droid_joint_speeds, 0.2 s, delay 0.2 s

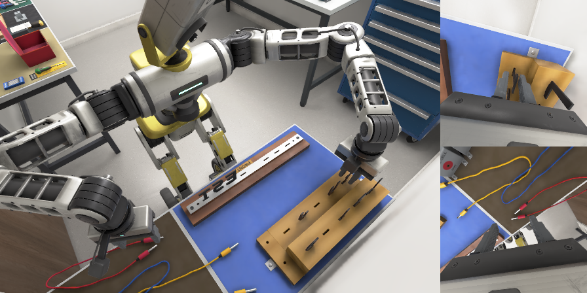R joints 130 69 -117 118 -73 93 72, 363 -300 878, 0 0 -100, -44 -90 0, 66. L joints 103 45 -109 84 100 -82 -50, 508 261 786, -1 0 -100, 100 5 -1, 22. Torso joints 239. Base. Camera 631 -213 1439, -53 29 -79, 56 82 -7

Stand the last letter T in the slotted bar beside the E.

[0.00, 0.00, 0.00, 0.00, 0.00, 0.00, 0.00, 0.40, 0.01, 0.01, -0.01, 0.05, -0.04, 0.02, 0.00, 1.00, 0.000, 0.000, 0.000, 0.00]
